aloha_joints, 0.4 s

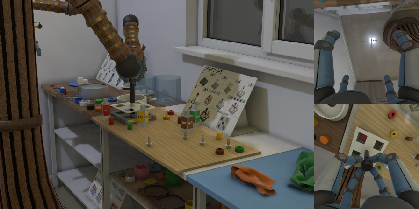R joints 24 31 -76 112 33 -116 172, 501 42 222, 0 0 -100, -29 -96 0, 39, tips 0 -29 178, 30 0 178, 0 30 178, -29 -1 178. L joints 20 68 100 131 -66 -97 -21, 111 655 309, 0 0 -100, 66 -75 0, 195, tips 0 110 179, 110 0 179, 0 -110 179, -110 0 179. Torso joints 559. Base. Camera -548 -2062 698, 48 84 -25, 87 -49 0
[0.358, 1.188, 1.754, 2.281, -1.158, -1.686, -0.359, 1.00, 0.000, 0.110, 0.179, 0.110, 0.000, 0.179, 0.000, -0.110, 0.179, -0.110, 0.000, 0.179, 0.421, 0.540, -1.322, 1.948, 0.579, -2.019, 3.008, 0.20, 0.000, -0.029, 0.178, 0.030, 0.000, 0.178, 0.000, 0.030, 0.178, -0.029, -0.001, 0.178, 0.559, 0.000, 0.000, 0.000]

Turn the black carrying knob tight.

[0.356, 1.188, 1.755, 2.281, -1.157, -1.685, -0.358, 1.00, 0.000, 0.110, 0.179, 0.110, 0.000, 0.179, 0.000, -0.110, 0.179, -0.110, 0.000, 0.179, 0.448, 0.612, -1.399, 1.946, 0.655, -1.973, 2.738, 0.22, 0.000, -0.031, 0.178, 0.031, 0.000, 0.179, 0.000, 0.031, 0.179, -0.032, -0.001, 0.179, 0.559, 0.000, 0.000, 0.000]
